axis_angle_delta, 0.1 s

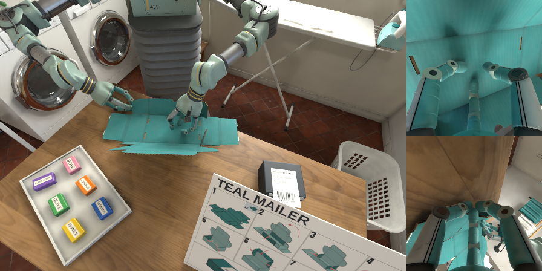R 442 -184 845, 6 73 -68, 0 69 73, 2, tips 0 -12 147, 10 5 147, -3 0 142. L 567 1 841, 11 -41 -91, 22 -88 42, 31, tips 0 25 147, 21 -10 145, -19 -11 145. Base. Camera 1060 -15 1466, -57 13 -81, 16 99 5

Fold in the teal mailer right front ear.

right position: 3.4 0.9 1.0; rotation: 0.28 -0.87 -0.40 3.8; gripper: 0.7; thumb: 0.0 0.1 0.0; index: 0.0 0.0 -0.1; middle: -0.8 0.7 0.6
left position: -0.2 -0.1 -0.7; rotation: -0.15 0.96 -0.24 0.6; gripper: 3.6; thumb: 0.0 0.0 0.0; index: 0.1 -0.4 0.2; middle: -0.3 -0.3 0.2
base: 0.0 0.0 0.0
